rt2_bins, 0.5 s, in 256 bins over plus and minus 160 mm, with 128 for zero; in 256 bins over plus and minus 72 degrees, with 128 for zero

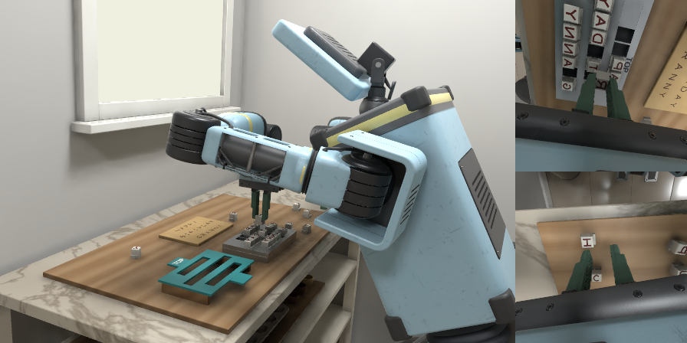R 324 -266 70, -8 0 -100, -25 97 2, 27. L 396 16 91, 0 0 -100, 100 5 0, 17. Base. Camera -176 1075 471, 47 -85 -21, -87 -49 5

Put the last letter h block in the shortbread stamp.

0 124 115 121 128 129 116 192 120 118 122 128 128 130 227 128 128 128
